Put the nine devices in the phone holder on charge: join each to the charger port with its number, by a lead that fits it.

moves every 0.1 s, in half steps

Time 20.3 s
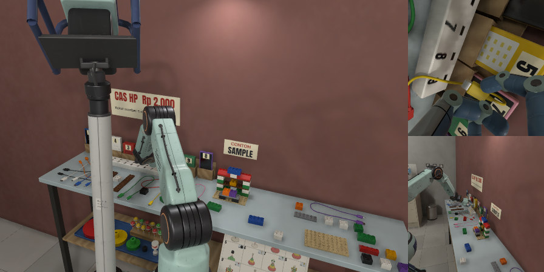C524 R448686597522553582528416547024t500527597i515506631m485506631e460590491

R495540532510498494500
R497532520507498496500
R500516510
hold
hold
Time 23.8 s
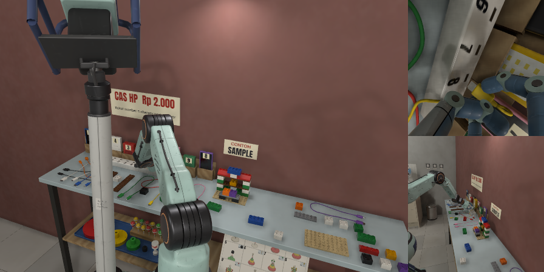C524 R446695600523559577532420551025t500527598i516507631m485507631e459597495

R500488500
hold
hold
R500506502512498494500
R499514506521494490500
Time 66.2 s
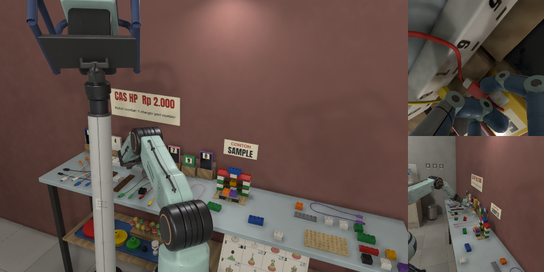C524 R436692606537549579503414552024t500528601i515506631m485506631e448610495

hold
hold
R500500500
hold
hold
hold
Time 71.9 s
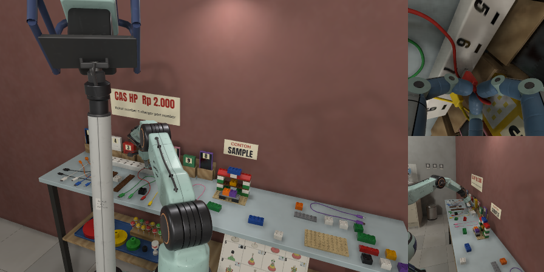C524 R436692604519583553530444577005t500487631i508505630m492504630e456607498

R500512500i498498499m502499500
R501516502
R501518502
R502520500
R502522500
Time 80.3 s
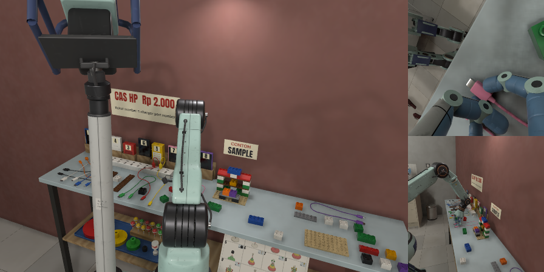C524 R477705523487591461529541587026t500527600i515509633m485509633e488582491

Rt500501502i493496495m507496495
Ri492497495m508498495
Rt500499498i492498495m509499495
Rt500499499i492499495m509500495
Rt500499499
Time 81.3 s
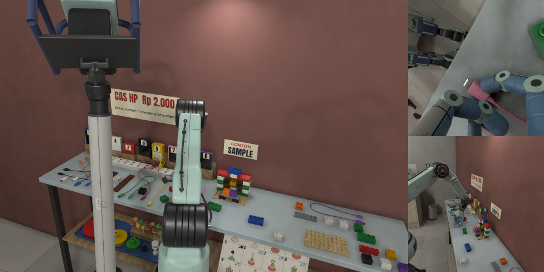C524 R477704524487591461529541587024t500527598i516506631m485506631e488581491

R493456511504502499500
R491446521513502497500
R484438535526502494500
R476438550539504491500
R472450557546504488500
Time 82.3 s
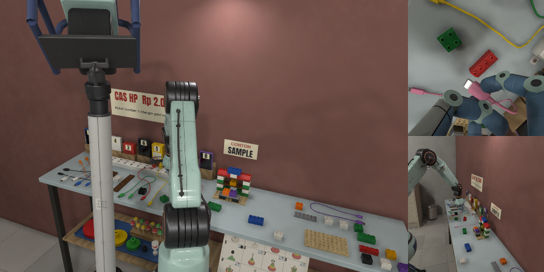C524 R467682549503597523536478591024t500527598i516506631m485506631e480562473

R480490551542504489500
R484494543533502491500
R487498538528502494500
R489498537526502494500
R489496537526502494500
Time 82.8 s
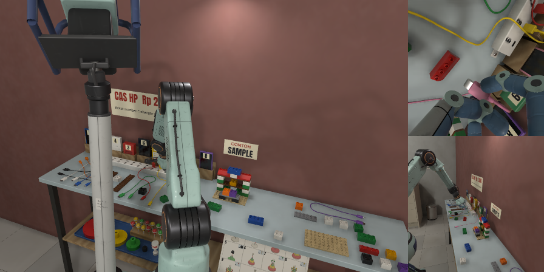C524 R463681562510586550535450579024t500527598i516506631m485506631e475563473

R488498542529504492500
R485498556533504491500
R482498568537504490500
R485502574537504492500
R487506573532502493500
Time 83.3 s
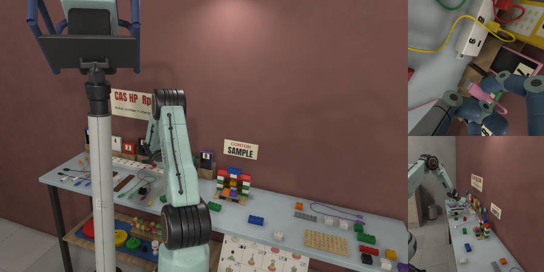C524 R459680578518567572533427560024t500527598i516506631m485506631e470571481

R496508561522500495500
R504508546
R506506526504500499500
hold
hold
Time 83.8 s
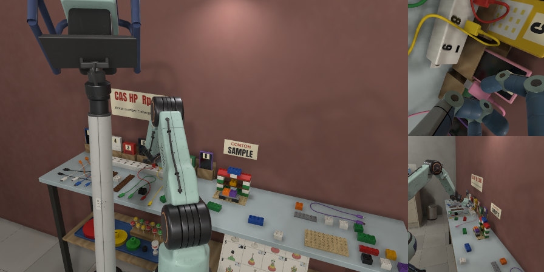C524 R459682588519559578531421552024t500527598i516506631m485506631e468578486

hold
hold
hold
hold
hold
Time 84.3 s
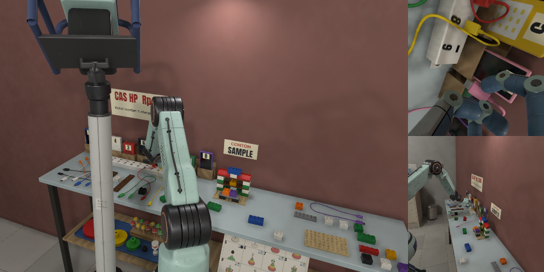C524 R459682588519559578531421552024t500527598i516506631m485506631e468578486

hold
R495512513504502499500
R491526529509502496500
R489536537512500493500
R489538537514500493500
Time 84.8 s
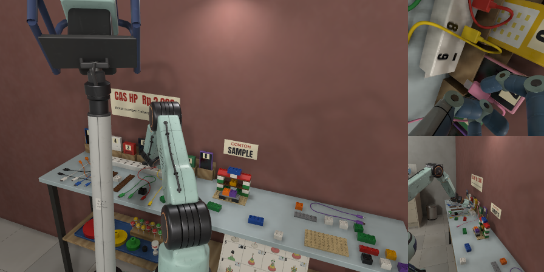C524 R458686593522554581530417548024t500527598i516506631m485506631e466585490

R492536527512500494500
R494532517509500496500
R498518508
hold
hold
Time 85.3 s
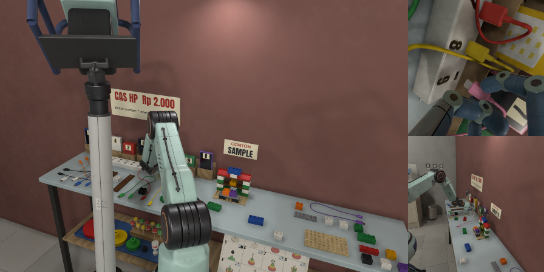C524 R456693597523548584527413542024t500527598i516506631m485506631e463594495

hold
R498506500509500498500
R497512497515500495500
R497516497512500494500
R499516498
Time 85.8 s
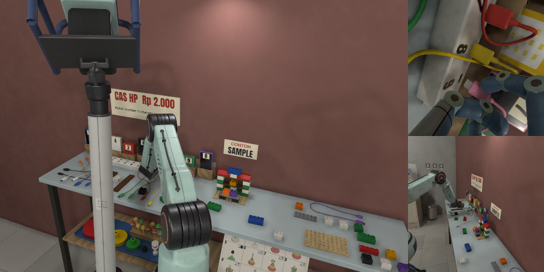C524 R456695597524542588525410536024t500527598i516506631m485506631e462597496

R500512500
R500512500
R502510499
R504506499
R502506499
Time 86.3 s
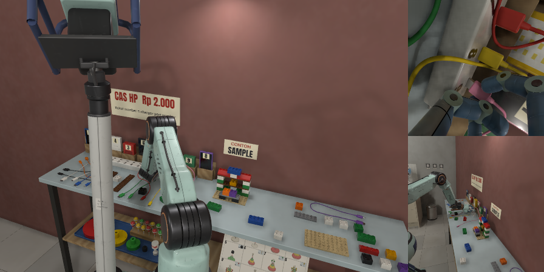C524 R456697597525541588525410535024t500527598i516508631m485506631e461599497

R500508500498502501500
R498504500488502506500
R499502498477500509500
R500500498473500510500
R500500498471500510500
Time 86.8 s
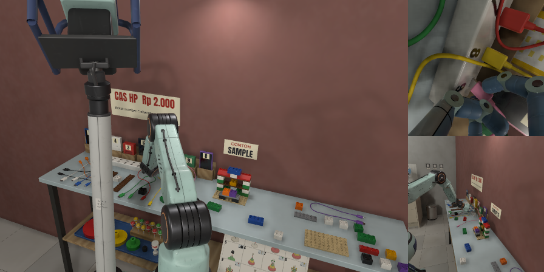C524 R456698596523554581530417547024t500527598i516508631m485507631e463596496

R499500498471500512500
R499498498471498512500
R499498498482498506500
R498500500493500503500
hold
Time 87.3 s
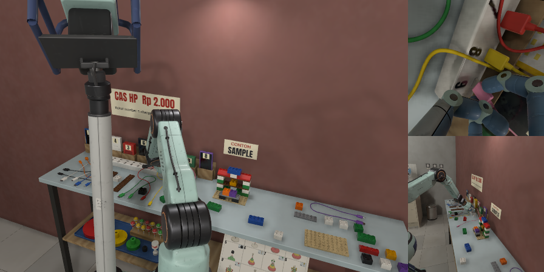C524 R456698595518569570535429562024t500527598i516508631m485507631e466592494

R500500500
Rt500501502i493498497m506499497
R502500500496500501500t500500501i498499499m502500499
R502500500491500502500t500499500i501501500m499501500
R500500498489500504500t500496503i503502500m497502500
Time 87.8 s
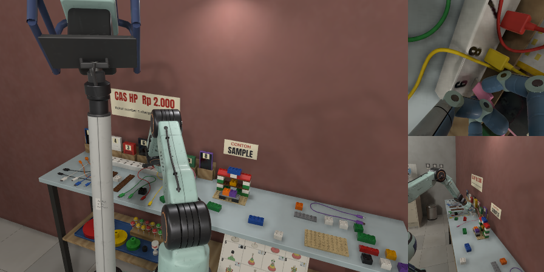C524 R456698595517572567535432564025t500527599i516508632m485507631e466592495

R500498500489500504500t500495504i505503500m495503500
R501486504490500500500t500474520i510507501m489507501
R499476506488498497500t500469524i507505501m493505501
R499470506487498495500t500467523i503503501m498502501
R499474506487496493500t500476515i497500501m504498501
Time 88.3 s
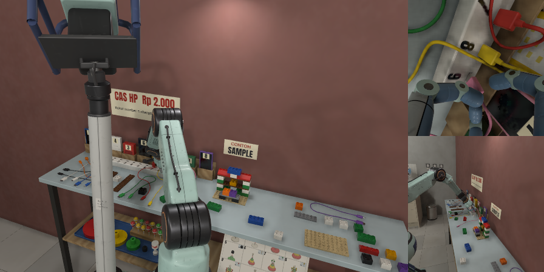C524 R456694596518578560534438571023t500496623i524513632m477513632e467591494

R498482508485496492500t500484509i495498501
R498488508485496492500i495498500
R499494504491498496500t500495502i496498500
Ri497499500
hold
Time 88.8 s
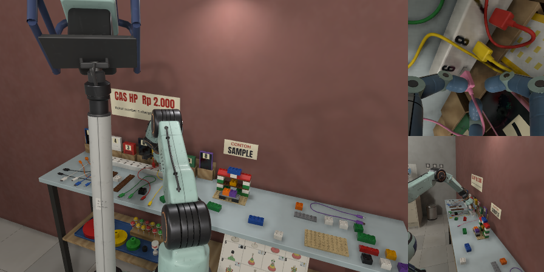C524 R456691597520583553530444577026t500479632i518510633m481510633e467592495

R500500502i500500501
Ri501500500
Ri502500500
hold
R500500498t500505500i496497500m505498500
R507500497i496498500
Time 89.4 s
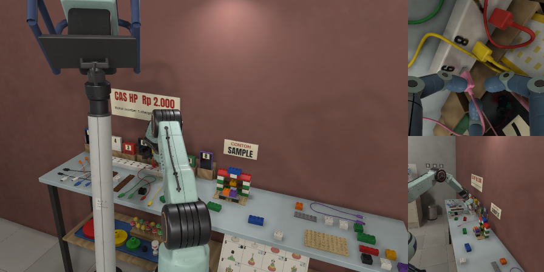C524 R456691597520583553530444577025t500480632i518510633m482510633e466592495

R511500496i495498500m505498500
Rt500504500i495497500m505497500
Rm505497500
R496504499t500504500i497498500
R492506498t500501499i497499498m502499498
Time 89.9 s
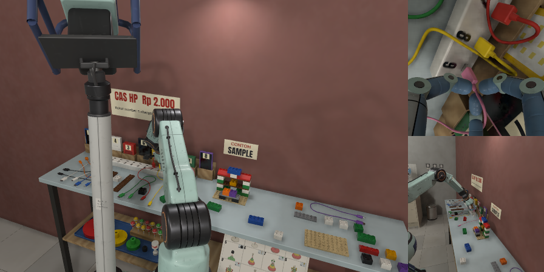C524 R457691597520583553530444577010t500486632i511506633m489506633e467592495

R492508498t500505497i492496495m507496495
R492508498t500508495i488493491m511493491
R494508501t500501500i499499499m502499499
R498512501t500501500i498498499m503498499
R501516502t500502499i497498498m504498498
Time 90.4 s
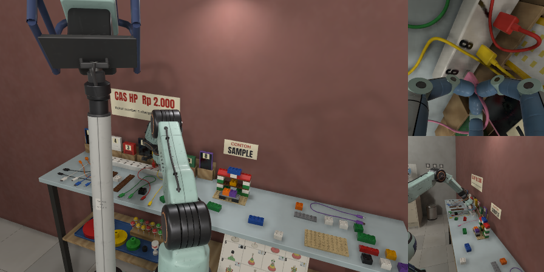C524 R455693596520583553530444577004t500489631i508505631m491505631e466593495

R502518500i495497498
R502522500t500503499i495497497m505496497
R504522501
R507518504i494496497m505496497
R507518504
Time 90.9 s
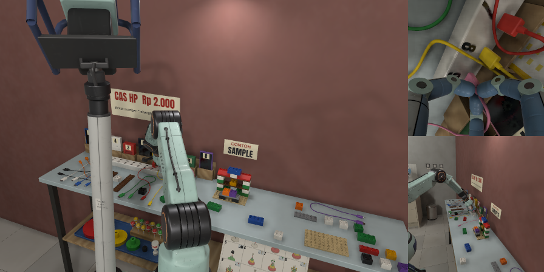C524 R455694596520582553530443577004t500490630i508506630m492506630e466594495

R503518503
hold
hold
R501508502i495496497
R502496500t500499500i499498499m501498499
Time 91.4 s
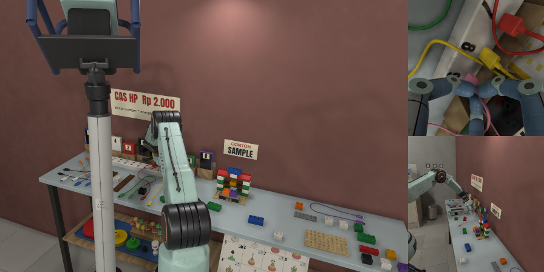C524 R455694597520583553530444577004t500490630i508506630m492506630e466594495

R501486496t500493501i506502501m494502501
R498478489t500490502i510505502m490505502
R491476475t500491502i510506502m490506502
R487480466
R491490475m497502500
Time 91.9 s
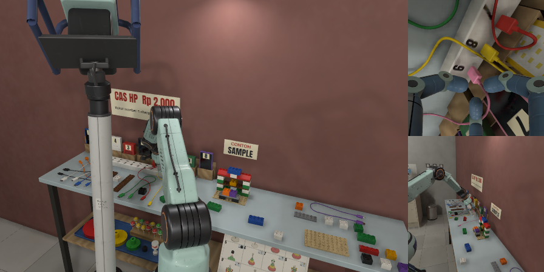C524 R454689592520583553530444577025t500480633i518510633m482510632e466588492

R496498491i501501500
hold
hold
R500494482498500500500t500501500
R501488459496498499500t500504499i496498498m503498499
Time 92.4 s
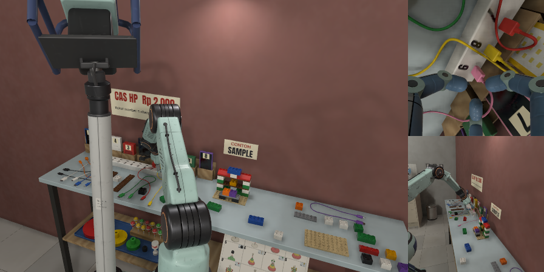C524 R453689589520583552530444577027t500479633i519511633m481511632e466585491

R512482439492492500500t500502500i498499500m502499501
R528482424483486502500t500504498i495497497m505497498
R545484412474482504500t500499500i501500500m500500501
R554488408469478503500i500500501m500500501
R558490409464474504500m499501501
